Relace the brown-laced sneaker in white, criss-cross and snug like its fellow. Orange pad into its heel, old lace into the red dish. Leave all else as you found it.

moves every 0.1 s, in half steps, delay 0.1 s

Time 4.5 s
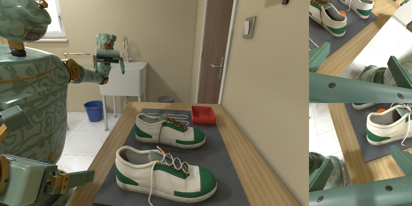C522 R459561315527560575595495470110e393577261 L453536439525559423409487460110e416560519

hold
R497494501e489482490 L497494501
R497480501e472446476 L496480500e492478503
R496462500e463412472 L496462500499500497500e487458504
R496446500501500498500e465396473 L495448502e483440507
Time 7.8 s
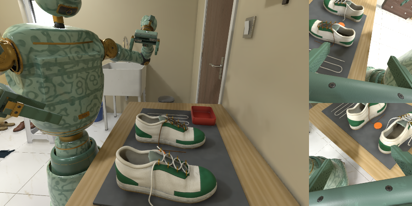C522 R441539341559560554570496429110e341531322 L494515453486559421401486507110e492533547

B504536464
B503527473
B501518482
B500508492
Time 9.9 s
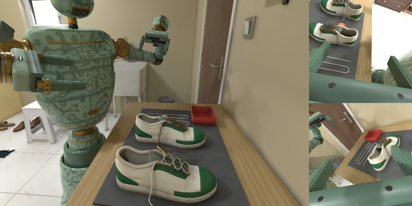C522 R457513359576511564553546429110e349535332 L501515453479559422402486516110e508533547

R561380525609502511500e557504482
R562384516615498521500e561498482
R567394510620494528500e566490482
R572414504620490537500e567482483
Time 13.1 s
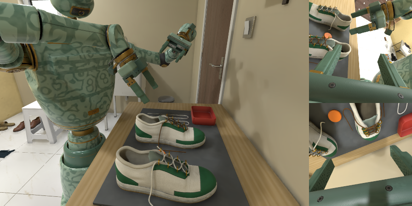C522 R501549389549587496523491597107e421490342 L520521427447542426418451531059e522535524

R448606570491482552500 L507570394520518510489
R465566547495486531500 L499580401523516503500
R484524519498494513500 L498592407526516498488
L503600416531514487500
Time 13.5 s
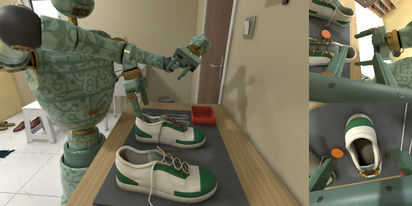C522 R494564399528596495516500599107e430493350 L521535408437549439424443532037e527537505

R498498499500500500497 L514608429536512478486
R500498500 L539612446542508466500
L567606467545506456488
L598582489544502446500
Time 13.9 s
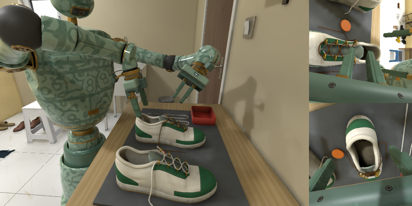C522 R494564399527596495516500599104e430493350 L528560394446577465416452523010e528529480

L611556508540498444500
L579526512525496461500
L534508508
hold
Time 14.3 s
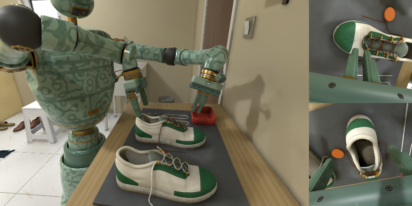C522 R494564399527596495516500599104e430493350 L543568395469593480405472515010e527521471

L501498503501500498500
hold
hold
hold
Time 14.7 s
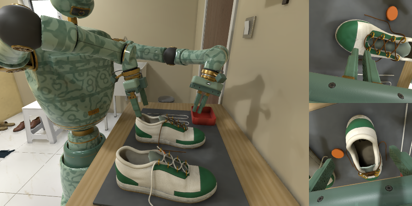C522 R494564399527596495516500599104e430493350 L544568396470593481405472515010e527521471

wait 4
R506518505501500498500 L492508498503500499500
R514538507501498498500 L485520494506502496500
R517548506 L481528493506502496500
R514546503 L484530492506502496503
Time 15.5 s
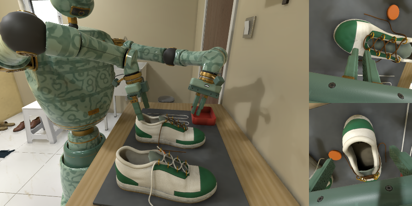C522 R496569400528596496515500599104e432496351 L542570395471594483405473515010e526521470

R511546501 L483528494508502497500
R510540498501500498462 L481526493509502496500
R505524498 L481526493509502496500
L483526494506502496500
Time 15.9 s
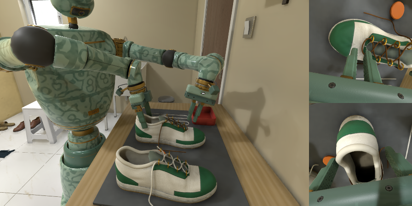C522 R499578399528596496515499599071e435504352 L538577393474596490404475515013e524524466

L490516497504500497500
hold
hold
L500498500
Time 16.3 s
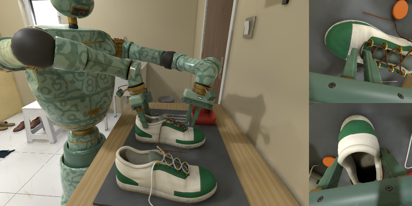C522 R499578399528596496515500599068e435504352 L537579392475596492404476515013e524525465

hold
L499500502
L495510502
L493520501499500502500
L491524500
L491522500500498500487
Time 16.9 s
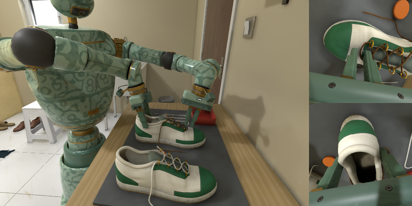C522 R499578399528596496515500599068e435504352 L536582392474596491404475515013e524527465

L493518501
R502500501
hold
hold
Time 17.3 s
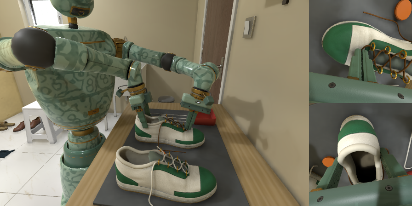C522 R498578400528596496515500599069e435504352 L535584392475596491404476514001e524528466

hold
R497498492500492500500 L497504505501494503500
R492498485500484500500 L495502511501484503500
R488500480501478498500 L493500519500476500500e511520539
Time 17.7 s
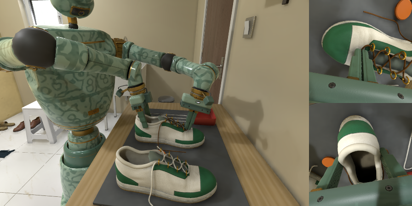C522 R498578399527596497511500599068e433504350 L535584393474596490404475511001e524528468

R487498482501474498500 L492498525500472500500e512522547
R486498479500470500500 L489496530502470501500e511520548
R483500476500468500500 L487494529502468501500
R481502472502466501500 L483492529500464500500
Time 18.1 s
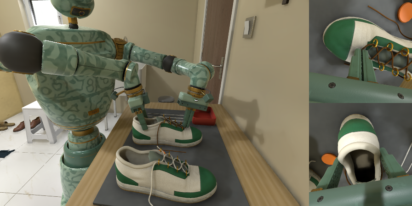C522 R496578396529596502494500600068e429506346 L533584397476596486403475494001e526532475

R483504471501462503500 L480494530500462500500
R486504470499460502500 L476496528502462501500
R489504469497462501500 L473498527502462501500
R489504469497462501500 L469500525502462501500
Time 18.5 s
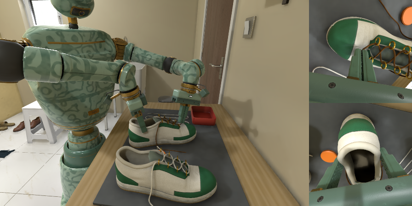C522 R493578390527596511465499594068e422511339 L529582404481596480409475466001e527536488

R493502470497462501500 L468500524500462500500
R495502470500462500500 L467500521500464500500
R498502474500466500500 L468500519502466501500
R498502479497468501500 L471500517502468501500
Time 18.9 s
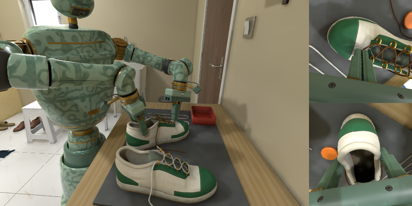C522 R492578384523596519441498581068e418514336 L522582409488596475422475443001e526540495

R500502482497470501500 L472500515502472501500
R501502485498474499500 L473502513502476501500
R500500487498478499500 L478500509500480500500
L487500504500488500500
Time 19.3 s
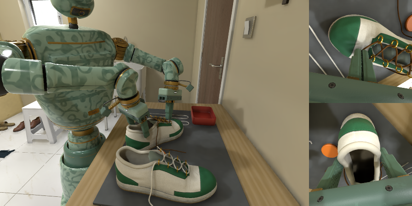C522 R492578381519596522427499568068e417516336 L516583411493596474434475429001e526542498

R499500497500496500500
R500500500
hold
L501496503
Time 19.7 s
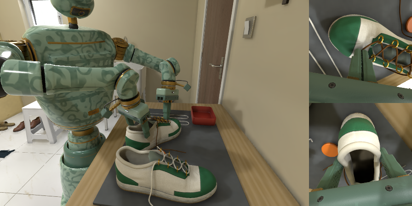C522 R492578380518596522425499566068e417516336 L515583412493596473437475426001e525542498

L515482510
L529466517
L543454526501506489500
L549446536504512479500
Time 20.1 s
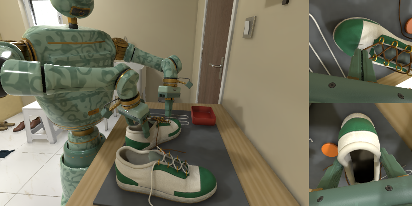C522 R492578380518596522425499566067e417516336 L519578414494596473437476427001e527538501

L556438549505520469500
L562430554507524461500
L563426557507526456500
L560422553507528456500
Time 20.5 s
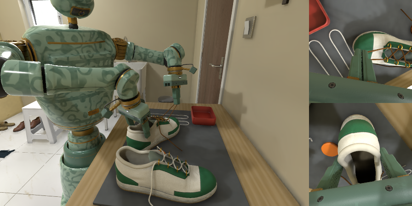C522 R492578381518596522424499565068e417517336 L531565423513596476423495437000e529526510

L557418547509528457500
L553412541510528463500
L550404535513528466500
L545400530515530472500
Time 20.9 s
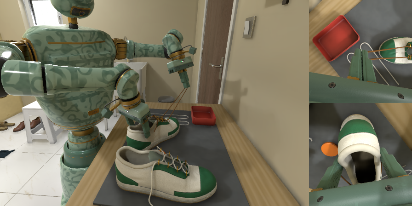C522 R492578381518596522424499565068e417517336 L542550432533591476414518452000e528517516

L543394526515530472500
L542392524514530473500
L539390520515530472500
L539392520515530472500
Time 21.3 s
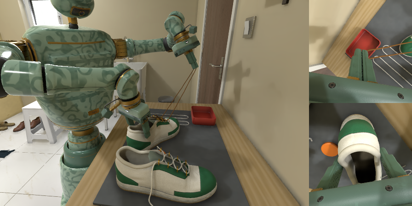C522 R492578381518596522424499565068e417517336 L552529438546586476412540474000e527506520

L539392520515530472500
L539392520514530473500
L537392519514530473500
L534400517514528473500
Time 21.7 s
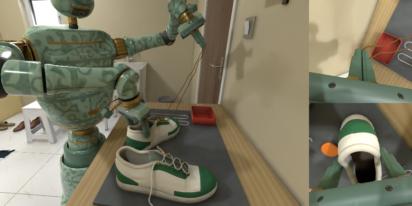C522 R492578381518596522424499565068e417517336 L560506442557578474419558498000e525497521

L521436511507518481500
L509474505
hold
hold
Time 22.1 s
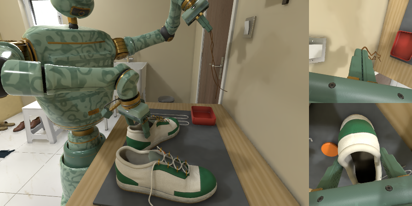C522 R492578381518596522424499565068e417517336 L565492444562572470427568512000e524492522

hold
L498500499
L497500496
L497502496
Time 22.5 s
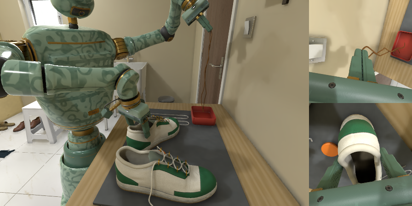C522 R492578381518596522424499565068e417517336 L565492444562572470427568512000e524492521

hold
hold
hold
hold
